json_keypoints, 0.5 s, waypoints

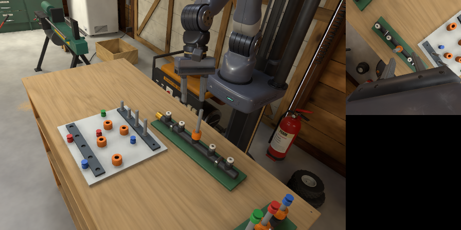R 485 165 194, 10 26 -96, 92 -39 -1, 46. Base. Camera 928 588 577, -53 -60 -60, -79 60 10
{"arm": {"points": [472.7, 133.3, 309.3, 454.7, 177.7, 194.4, 515.9, 152.1, 194.0]}, "base": [0.0, 0.0, 0.000]}

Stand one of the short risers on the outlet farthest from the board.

{"arm": {"points": [565.2, 2.2, 246.0, 542.8, 14.4, 126.5, 588.4, 6.7, 126.1]}}
